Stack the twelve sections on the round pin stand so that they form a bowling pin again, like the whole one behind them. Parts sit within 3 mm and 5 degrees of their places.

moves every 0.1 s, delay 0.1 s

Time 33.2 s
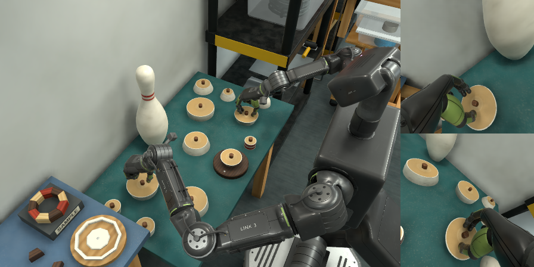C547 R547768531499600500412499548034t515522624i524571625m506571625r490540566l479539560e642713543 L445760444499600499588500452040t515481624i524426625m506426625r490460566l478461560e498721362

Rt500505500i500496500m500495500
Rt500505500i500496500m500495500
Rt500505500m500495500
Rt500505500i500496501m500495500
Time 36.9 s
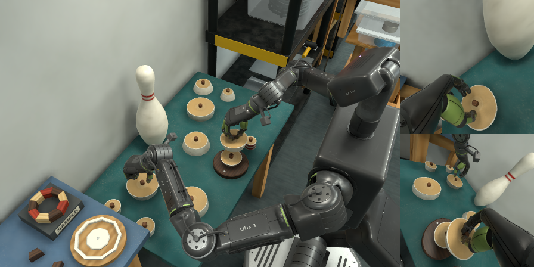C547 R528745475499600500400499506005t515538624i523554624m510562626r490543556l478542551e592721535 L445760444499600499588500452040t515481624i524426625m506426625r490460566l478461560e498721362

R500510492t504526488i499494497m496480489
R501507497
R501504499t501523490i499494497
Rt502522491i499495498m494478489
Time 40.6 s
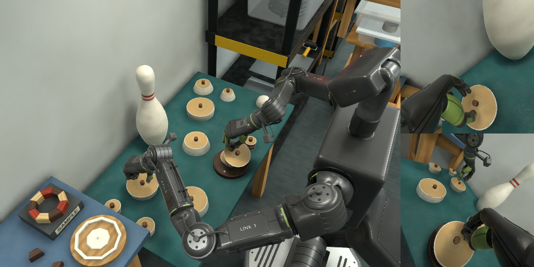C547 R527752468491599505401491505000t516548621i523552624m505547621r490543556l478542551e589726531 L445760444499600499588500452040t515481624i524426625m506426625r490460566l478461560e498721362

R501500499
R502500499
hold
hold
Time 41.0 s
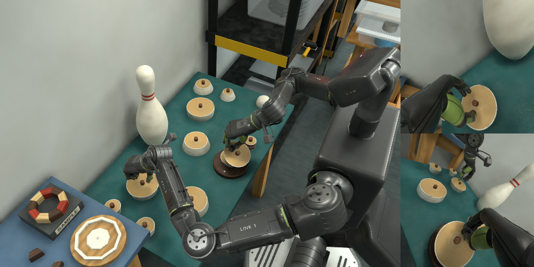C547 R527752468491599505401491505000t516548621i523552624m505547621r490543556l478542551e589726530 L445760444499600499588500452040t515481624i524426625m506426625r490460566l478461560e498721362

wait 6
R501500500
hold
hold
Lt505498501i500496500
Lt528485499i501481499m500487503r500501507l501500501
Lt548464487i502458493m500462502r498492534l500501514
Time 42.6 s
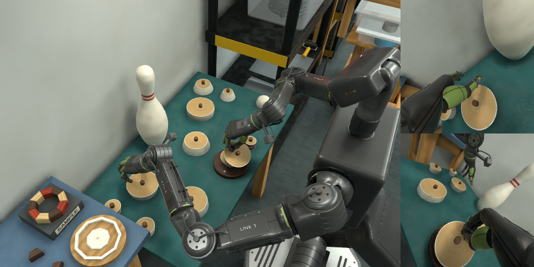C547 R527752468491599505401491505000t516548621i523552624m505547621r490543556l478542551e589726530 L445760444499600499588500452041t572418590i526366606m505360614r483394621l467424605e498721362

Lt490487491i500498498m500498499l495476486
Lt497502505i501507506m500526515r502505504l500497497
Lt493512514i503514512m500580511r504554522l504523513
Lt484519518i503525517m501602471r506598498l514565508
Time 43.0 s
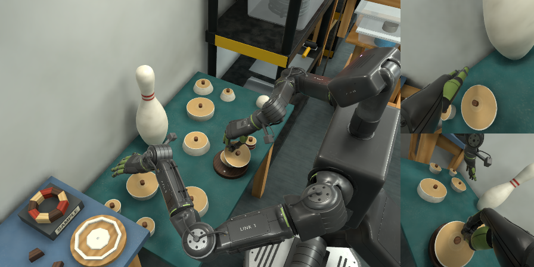C547 R527752468491599505401491505000t516548621i523552624m505547621r490543556l478542551e589726530 L445760444499600499588500452019t559400578i526365605m504368619r483361605l458383590e498721362

Lt477517513i502521513m501577444r506593455l519578475
Lt481511507m501530448r501553440l514555453
Lt488505501i500506503r500512459l507519458
Lt497503501m500500493l503501485
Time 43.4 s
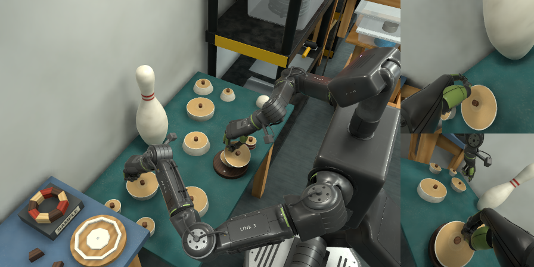C547 R527752468491599505401491505000t516548621i523552624m505547621r490543556l478542551e589726530 L445760444499600499588500452000t535418595i529388620m505461571r489464568l477463565e498721362

Lt500503500i500502501m500499495r500499494l501499495
hold
L502498500t500502500l501500498
L502496500l500500499
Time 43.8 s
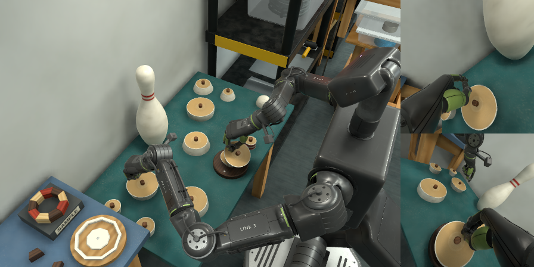C547 R527752468491599505401491505000t516548621i523552624m505547621r490543556l478542551e589726530 L445760444499600499588500452000t533421594i529390621m505460564r490463559l478462555e498721362

L501494500
L502492500
L503490499
L505488498500501501500
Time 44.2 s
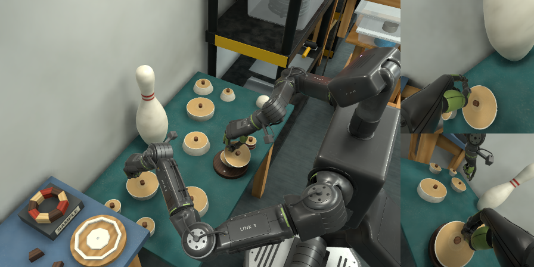C547 R527752468491599505401491505000t516548621i523552624m505547621r490543556l478542551e589726530 L445758444499600499588500452000t533422594i529390622m505460564r490463559l478463555e498720362

L509486497501503502500
L513485496502506503500
L517487494502509504500
L521490493502511504500
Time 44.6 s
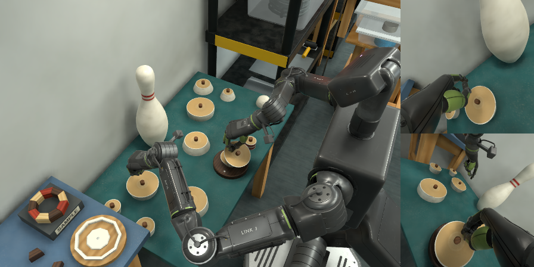C547 R527752468491599505401491505000t516548621i523552624m505547621r490543556l478542551e589726530 L449752442496600502584505446000t533422594i529390622m505460564r490463559l478462555e498719358

L525493492503512505500
L528497492504513506500
L529500491504514506500
L529502491503515506500
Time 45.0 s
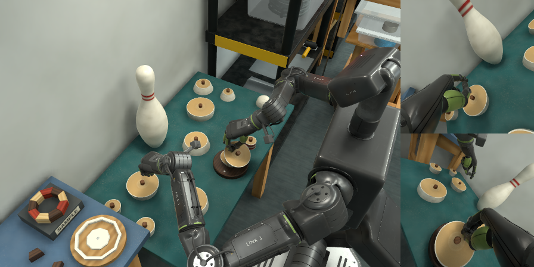C547 R527752468491599505401491505000t516548621i523552624m505547621r490543556l478542551e589726531 L460750439488599508572514432000t533422594i529390622m505460564r490463559l478462555e501720346

L529503492503515506500
L529503493504514506500
R501500501 L529502493504514506500e514494474
L530502492503514506500
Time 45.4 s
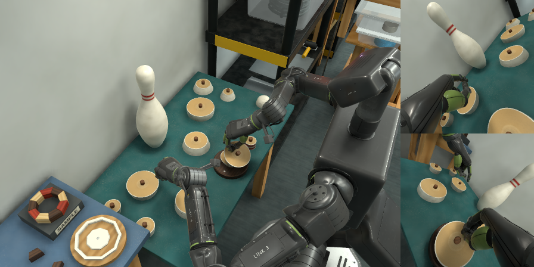C547 R527752468491599505401491505000t516548621i523552624m505547621r490543556l478542551e589726530 L473751435481597517553525419000t533422594i529390622m505460564r490463559l478462555e507720334

L530502492503514506500
L530502492504515506500
L529501491504515507500
L528501491504514507500
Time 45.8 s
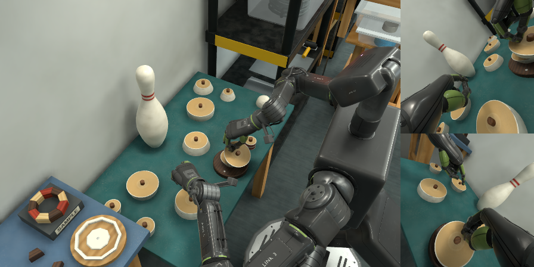C547 R527752468491599505401491505000t516548621i523552624m505547621r490543556l478542551e589726531 L485752432476593527531534411000t533422594i529390622m505460564r490463559l478462555e513716323

L528500492504514506500
L529501491503514506500
L530502490503514506500
L529503492504515506500
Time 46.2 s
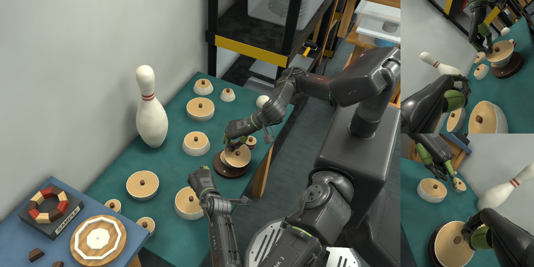C547 R528752468491599505401491505000t516548621i523552624m505547621r490543556l478542551e589726531 L498753427473589538507541409000t533422594i529390622m505460564r490463559l478462555e520711314

L529504495504515506500
L529504497503514506500
L530505498503515506500
L525506500503512506500
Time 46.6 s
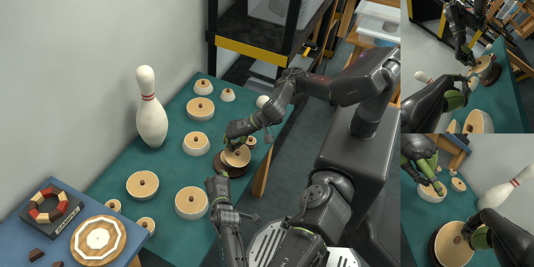C547 R528752468491599505401491505000t516548621i523552624m505547621r490543556l478542551e589726531 L511755425475584549483546413000t533422594i529390622m505460564r490463559l478462555e524705309

L516504502502508504500
L512504503501506502500
L509503504501505502500
L508503503501505502500
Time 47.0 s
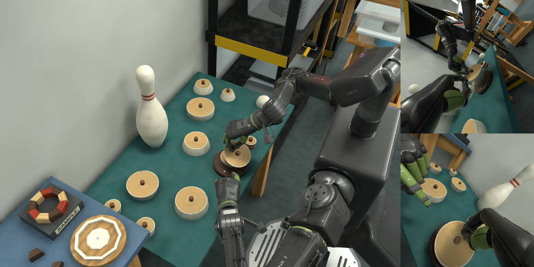C547 R528752468491599505401491505000t516548621i523552624m505547621r490543556l478542551e589726531 L518757425476581554470547417000t533422594i529390622m505460564r490463559l478462555e524704309

L508503503500505502500e497501502
L509502504501505501500
L511501507502504500500
Re500499500 L508501507e490495508
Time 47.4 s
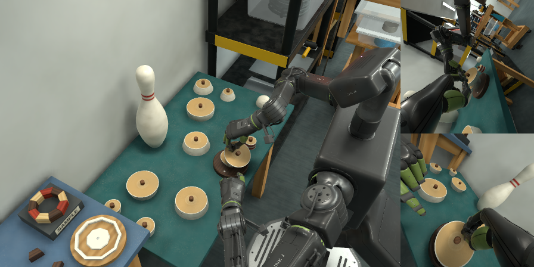C547 R528752468491599506401491505000t516548621i523552624m505547621r490543556l478542551e589726531 L521758427478579557464547420000t533422594i529390622m505460564r490463559l478462555e522704311

Re500500500 L507503505500500500500e488491510
Re499500500 L507502505e488491510
L509502506
L512505509
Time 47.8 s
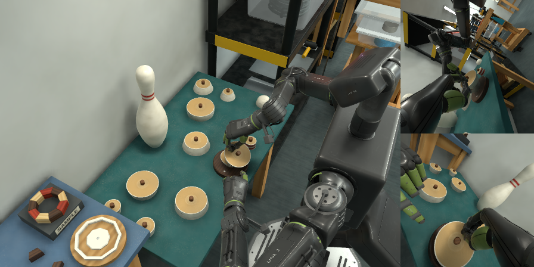C547 R527752468491599505401491505000t516548621i523552624m505547621r490543556l478542551e589726531 L524759429479578559463549421000t533422594i529390622m505460564r490463559l478462555e517701314

L512508513
L514508515
L514507516499500500500e481506525
L513506515
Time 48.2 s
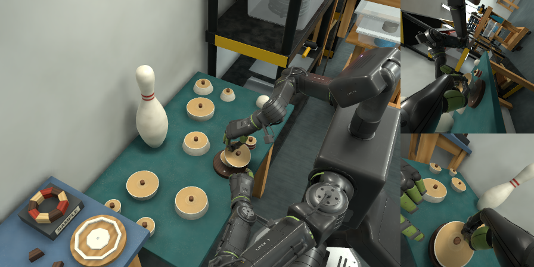C547 R528752468491599505401491505000t516548621i523552624m505547621r490543556l478542551e589726531 L530762434478579557463548420000t533422594i529390622m505460564r490463559l478462555e509700323

L512506515
L510506514
L508506512
L506506511
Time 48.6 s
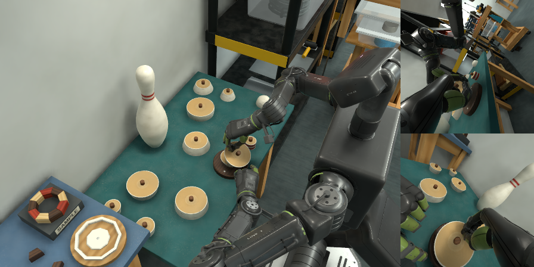C547 R528752468491599505401491505000t516548621i523552624m505547621r490543556l478542551e589726531 L535766441478579557463547420000t533422594i529390622m505460564r490463559l478462555e502704334

L504505510
L503503508
L502502506
L502502505
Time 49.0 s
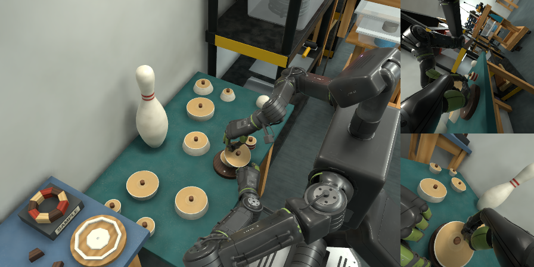C547 R528752468491599505401491505000t516548621i523552624m505547621r490543556l478542551e589726531 L536768445478579557463547420000t533422594i529390622m505460564r490463559l478462555e500706341

L501501504
L501500503
hold
L501499501
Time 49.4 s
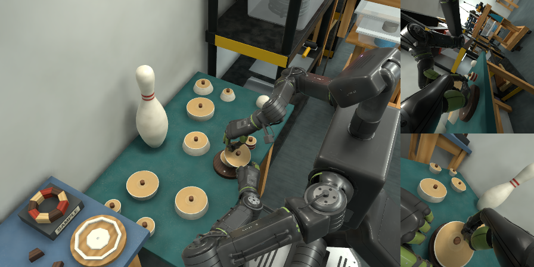C547 R528752468491599505401491505000t516548621i523552624m505547621r490543556l478542551e589726531 L536768446478579557463547420000t533422594i529390622m505460564r490463559l478462555e499707344

hold
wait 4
L501500501
hold
hold
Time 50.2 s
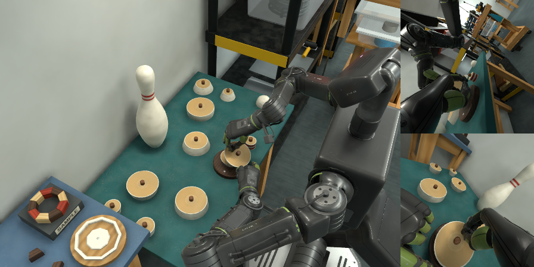C547 R528752468491599505401491505000t516548621i523552624m505547621r490543556l478542551e589726531 L537769446478579557463547420000t533422594i529390622m505460564r490463559l478462555e499707344

hold
L499498500
L497498499
L496498499
L496497499
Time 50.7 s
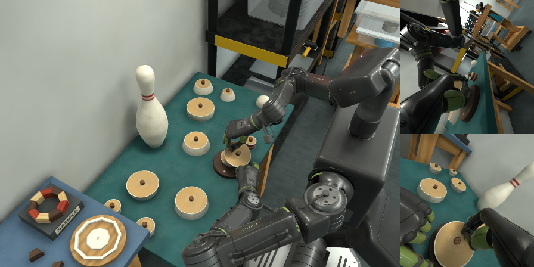C547 R528752468491599505401491505000t516548621i523552624m505547621r490543556l478542551e589726531 L536768446478579557463547420000t533422594i529390622m505460564r490463559l478462555e499707344

L497497500
L498498501
hold
hold
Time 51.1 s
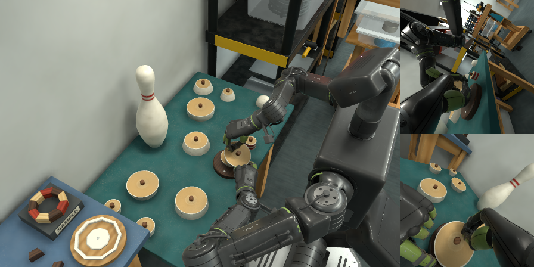C547 R528752468491599505401491505000t516548621i523552624m505547621r490543556l478542551e589726531 L534768446478579557463547420000t533422594i529390622m505460564r490463559l478462555e499706343

hold
R501499500
R501496500
R501491501499500500500
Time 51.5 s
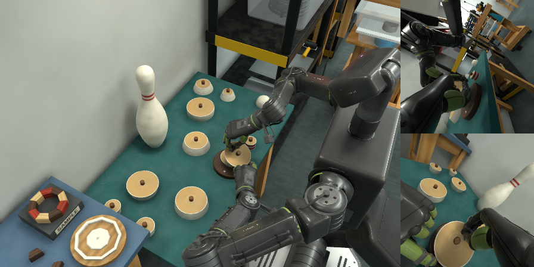C547 R528752468491599505401491505000t516548621i523552624m505547621r490543556l478542551e589726531 L534768446478579557463547420000t533422594i529390622m505460564r490463559l478462555e499706343

R501487502499500499500
R500486503498500497500
R498487504498500496500
R497488506498500496500
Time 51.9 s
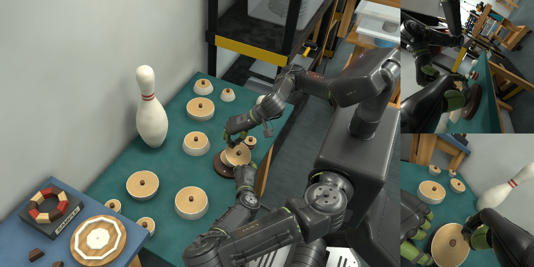C547 R527747469494600503400494505000t516548621i523552624m505547621r490543556l478542551e588723531 L534768446478579557463547420000t533422594i529390622m505460564r490463559l478462555e499706343

R498490505497500496500
R499492503
R501495501499500499500
R501497500
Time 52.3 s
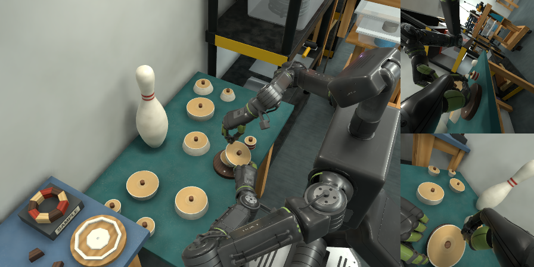C547 R527743471499600500400499505000t516548621i523552624m505547621r490543556l478542551e587720532 L534768446478579557463547420000t533422594i529390622m505460564r490463559l478462555e499706343

Li499500500
R501499500
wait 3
L499498500
L498498501
L497498501
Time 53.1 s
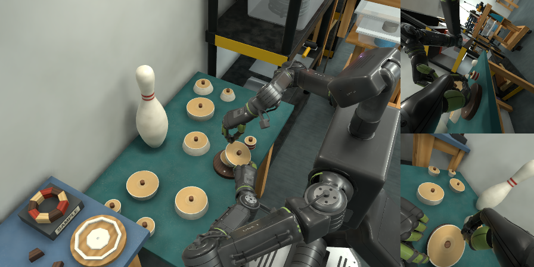C547 R527743471499600500400499505000t516548621i523552624m505547621r490543556l478542551e587720532 L534767446478579557463547420000t533422594i529390621m505460564r490463559l478462555e499705343

L498498502
L498498503
L498498502i500501500
L498498502
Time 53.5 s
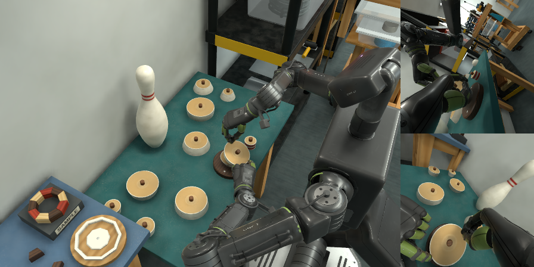C547 R527743471499600500400499505000t516548621i523552624m505547621r490543556l478542551e587720532 L533767447478579557463547420000t533422594i529390621m505460564r490463559l478462555e499705343

L498498502
L498498501i499501500
L498498501
hold
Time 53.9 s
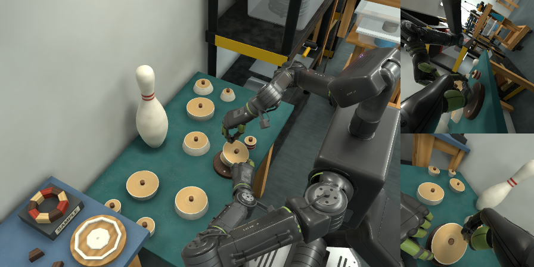C547 R527743471499600500400499505000t516548621i523552624m505547621r490543556l478542551e587720532 L532766448478579557463547420000t533422594i530390621m505460564r490463559l478462555e499704343

L499499501i498501501
L498499501i499502501
Li499502501
L500498501i500499500
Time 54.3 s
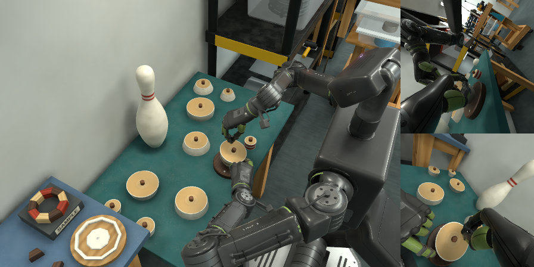C547 R527743471499600500400499505000t516548621i523552624m505547621r490543556l478542551e587720532 L531766448478579557463547420000t533422594i528391622m505460564r490463559l478462555e499704343

hold
Li501499500
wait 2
R501499501t501513495i499495499m500502501r500500501 L501499499
R500499501t499485505i502518505m501524507r500498503l501498502 L501499498
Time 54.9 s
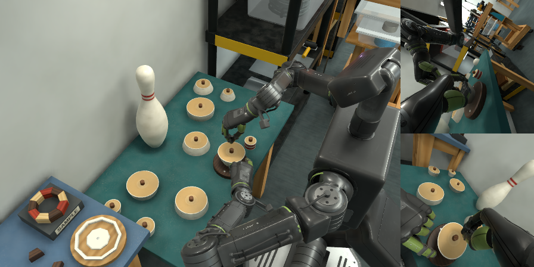C547 R527743471499600500400499505000t516548621i523552624m505547621r490543556l478542551e587720532 L531766448478579557463547420000t533422594i529390622m505460564r490463559l478462555e498703343

R500499502t499453505i504539504m501550507r500499505l500499504 L501498497
R499498503t498442501i502542501m501554503r500498505l500498505 L501498495
R499498506t500453497i499537495m500536498r500499504l500499504 L500497493
R499498508m500516496r500500502l500500502 L499496492
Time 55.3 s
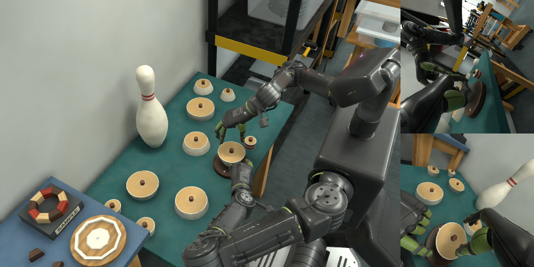C547 R526743472499600500400499505077t515502627i526591628m507597628r490541561l478540555e588720533 L530765447478579557463547420000t533422594i529390622m505460564r490463559l478462555e499703342

R498499509m500506499r500500502l501500502 L499495490
R496499511500501500500r500500502 L498494487
R495498513500502500500m500501500r500500502l500500502 L496493484
R495497514500502500500r500500502l500500502 L494493483
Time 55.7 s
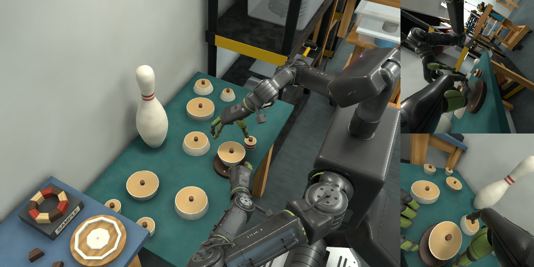C547 R524743477499600500400499506096t515488623i524602626m506607625r490541564l479539558e590719534 L529763442478579557463547420000t533422594i529390622m505460564r490463559l478462555e502702335

R495498515500503500500 L492492482
R494498517500504500500 L489490482
R493499518500504500500r500499501 L487490483
R493499519500503501500 L486491483
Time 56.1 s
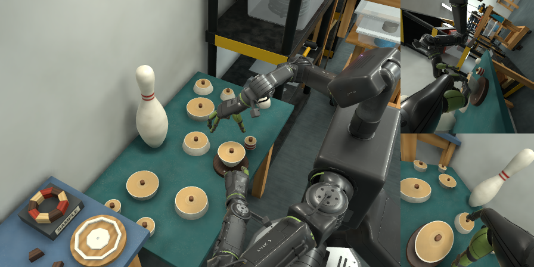C547 R522742484500600499401500511096t515488623i524602626m506606625r490541565l479539559e593718536 L525760434478579557463547420000t533422594i529390622m505460564r490463559l478462555e510700323

R494498518500503501500 L485492484
R495498516501503500500 L484492486
R495498516500503500500 L483492487500499500500
R494498519500504500500 L480491488500497499500
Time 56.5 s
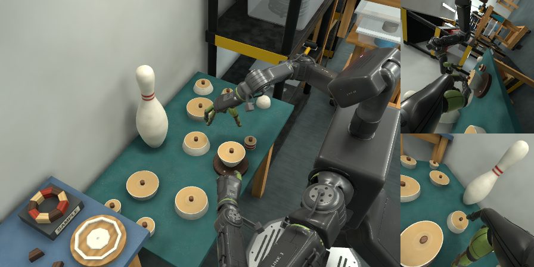C547 R519742491499600500401499515096t515488623i524602626m506606625r490540566l479539560e596717538 L517756427478580556463547420000t533422594i529390622m505460564r490463559l478462555e520703312

R494498520500504500500 L479491491499494497500
R494498518500503500500e504502501 L479493495498491496500
R495499515500503500500 L481494497497489496500
R495500513500503501500 L483494499497490496500
